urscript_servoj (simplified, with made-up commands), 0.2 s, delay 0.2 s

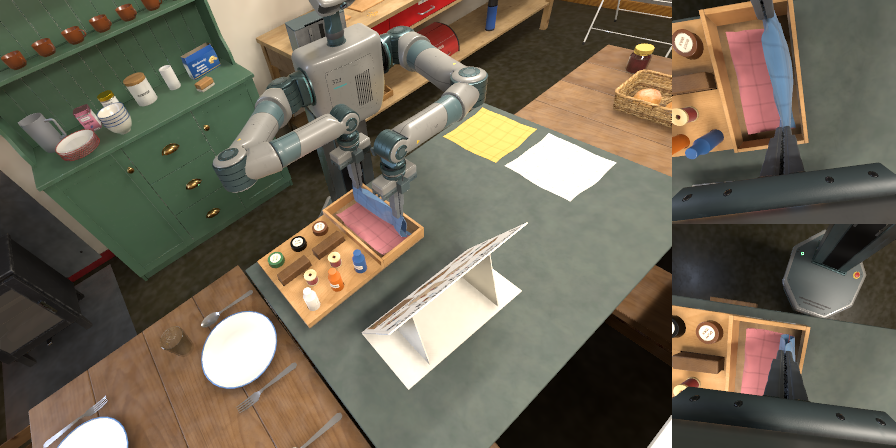R joints 98 42 -90 138 -82 89 85, 408 -165 122, 0 0 -100, -19 98 0, 2. L joints 93 -1 -87 77 93 -93 -91, 600 -127 122, 0 0 -100, -19 98 0, 3. Torso joints 623. Base. Camera 1268 -492 985, -64 16 -75, 44 88 -19
right: servoj([1.7121, 0.7340, -1.5789, 2.4098, -1.4364, 1.5484, 1.4826])
right: rq_move(250)
left: servoj([1.6277, -0.0242, -1.5259, 1.3427, 1.6155, -1.6262, -1.5809])
left: rq_move(250)
set_torso([0.623])
set_base([0.000, 0.000, 0.0000])

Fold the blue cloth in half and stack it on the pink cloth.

right: servoj([1.6596, 0.8177, -1.6200, 2.4170, -1.5203, 1.5352, 1.4064])
right: rq_move(249)
left: servoj([1.5889, -0.0960, -1.5482, 1.2478, 1.5771, -1.5935, -1.6067])
left: rq_move(249)
set_torso([0.624])
set_base([0.000, 0.000, 0.0004])
